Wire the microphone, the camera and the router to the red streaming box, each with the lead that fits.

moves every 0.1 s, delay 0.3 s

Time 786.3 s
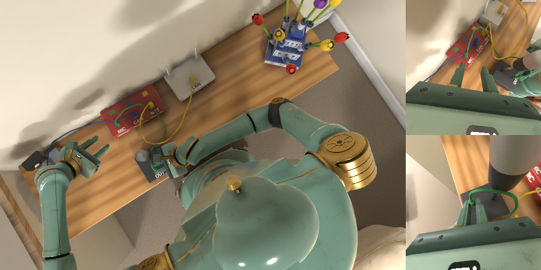C585 R462785242437573474461500592013e563740284 L421763263539574554582500442036e416715163

R501507499
R501507500
R501508500
R501509500
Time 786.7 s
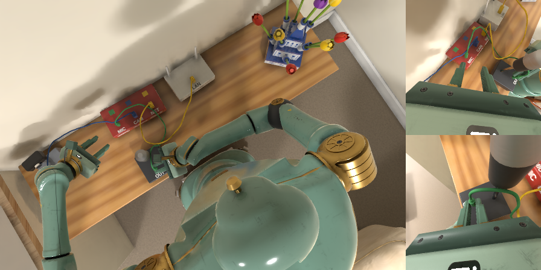C585 R462787242438574474461500592013e563741284 L421763263539574554582500442036e416715163

R501511499
R501510499
R501509500
hold
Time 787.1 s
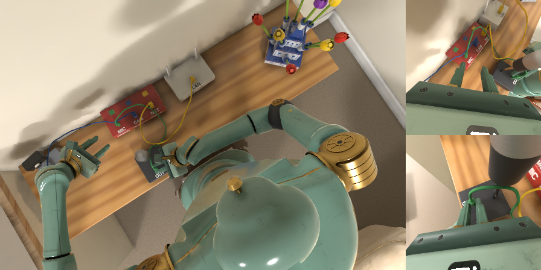C585 R462789242437573473461500592013e563741283 L421763263539574554582500442036e416715163

hold
R501502500
R501498500
hold
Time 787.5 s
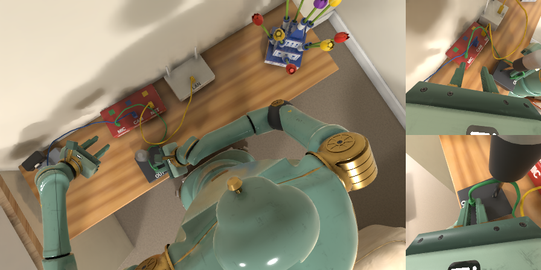C585 R462790242437573473461500592013e563741283 L421763263539574554582500442036e416715163

hold
hold
R501499500
hold
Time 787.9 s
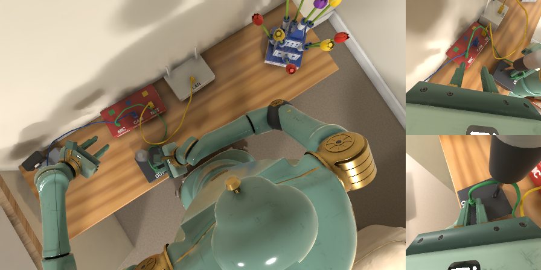C585 R462790242438574474461501592013e562741283 L420763263539574554582500442036e416715163

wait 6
R501500500500500500523
hold
hold
R500499500
hold
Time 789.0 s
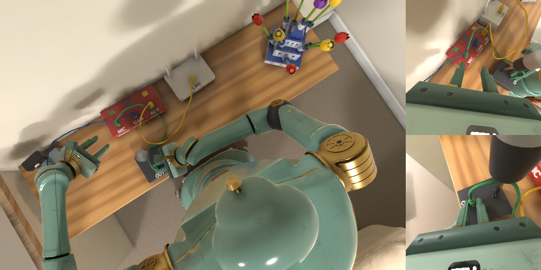C585 R462790242438574474461501592036e562741283 L421763263539574554582500442036e416715163

hold
R501499500
R506492502
R513485505
R520478508
R525474511
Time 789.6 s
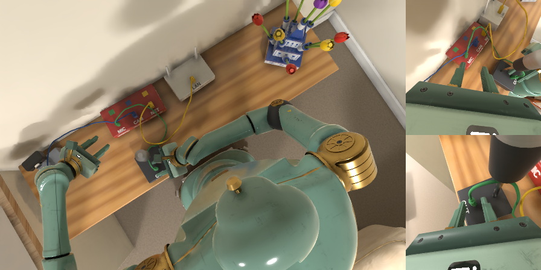C585 R462790242438574473461501592036e563741284 L421763263539574554582500442036e416715163

R530473513
R534473515
R537473517
R537474517
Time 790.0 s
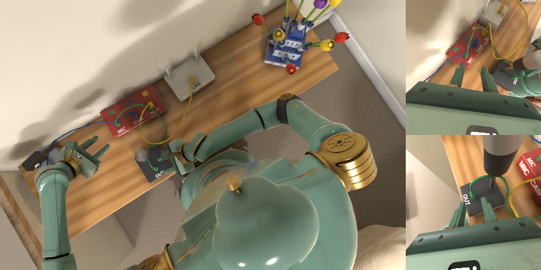C585 R471780246438574474461500592036e573739291 L421763263539574554582500442036e416715163

R530479514
R522484510
R512491505
hold
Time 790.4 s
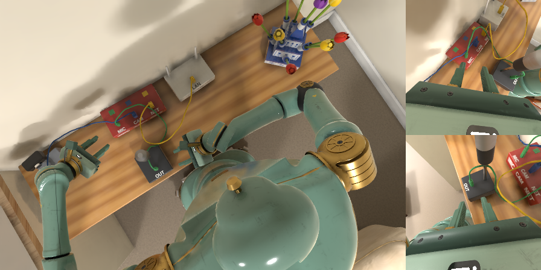C585 R486769253438574474461500592036e587733299 L421763263539574554582500442036e416715163

hold
hold
hold
hold
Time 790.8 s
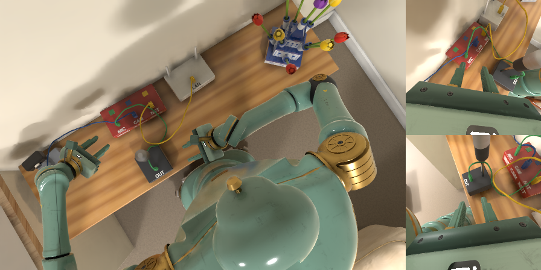C585 R491766255438574474461500592036e590731300 L421763263539574554582500442036e416715163

hold
hold
hold
hold
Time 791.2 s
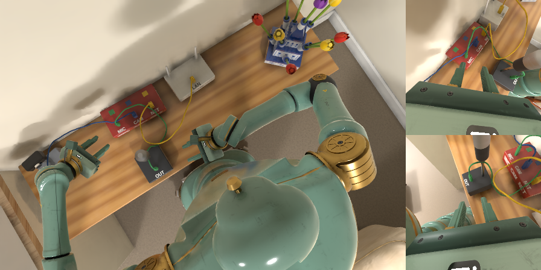C585 R491766255438574474461500592036e590731300 L421763263539574554582500442036e416715163

hold
hold
hold
hold
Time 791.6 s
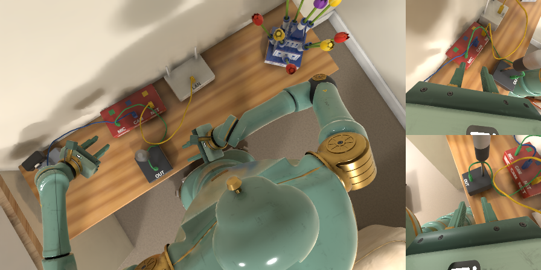C585 R491766255438574474461500592036e590731300 L421763263539574554582500442036e416715163

done
